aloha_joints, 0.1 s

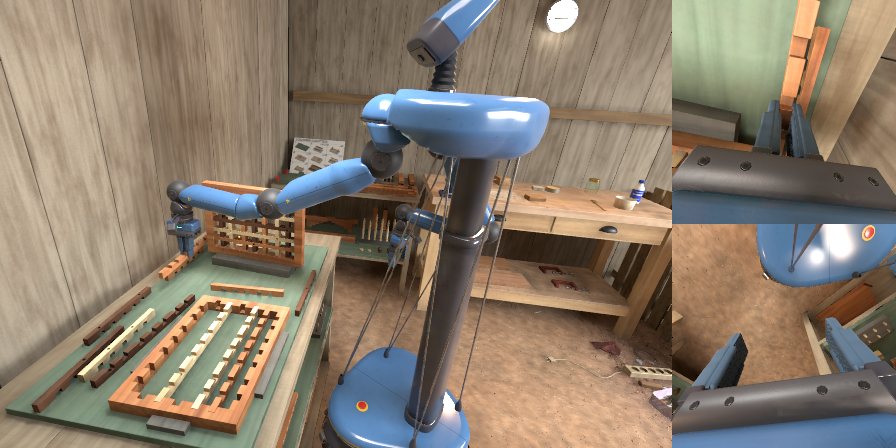R joints -9 -42 138 0 -96 9, 186 -199 778, 0 0 -100, 0 100 0, 94. L joints 27 56 41 0 -97 -87, 651 505 903, 0 0 -100, 87 50 0, 13. Torso joints 635. Base. Camera -377 1008 1472, 56 -74 -38, -78 -62 6
[0.470, 0.970, 0.722, 0.004, -1.690, -1.515, 0.14, -0.152, -0.729, 2.406, 0.001, -1.674, 0.149, 1.00, 0.635, 0.000, 0.000, 0.000]

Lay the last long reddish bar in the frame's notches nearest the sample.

[0.470, 0.967, 0.712, 0.004, -1.676, -1.515, 0.00, -0.151, -0.728, 2.386, 0.000, -1.657, 0.147, 1.00, 0.659, 0.000, 0.000, 0.000]
